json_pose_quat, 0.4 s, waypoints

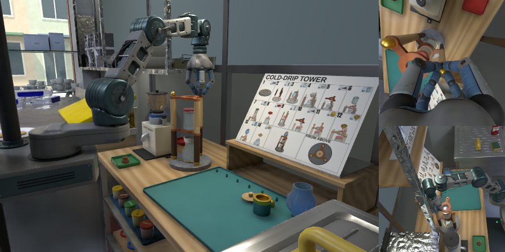R 649 119 1077, 1 0 -100, 92 -39 1, 13, tips 0 -15 156, 17 0 157, 0 18 157, -16 0 157. Base. Camera 19 -871 1192, 49 84 -23, 86 -50 0
{"arm": {"position": [0.649, 0.119, 1.077], "rotation": [0.001, 0.832, 0.554, 0.003], "gripper": 0.013, "thumb": [0.000, -0.015, 0.156], "index": [0.017, 0.000, 0.157], "middle": [0.000, 0.018, 0.157], "ring": [-0.016, 0.000, 0.157]}, "base": [0.000, 0.000, 0.000]}

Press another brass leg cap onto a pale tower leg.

{"arm": {"position": [0.650, 0.119, 1.064], "rotation": [0.001, 0.832, 0.554, -0.001], "gripper": 0.000, "thumb": [0.000, -0.001, 0.148], "index": [-0.006, 0.003, 0.144], "middle": [-0.001, -0.005, 0.144], "ring": [0.006, 0.000, 0.143]}}
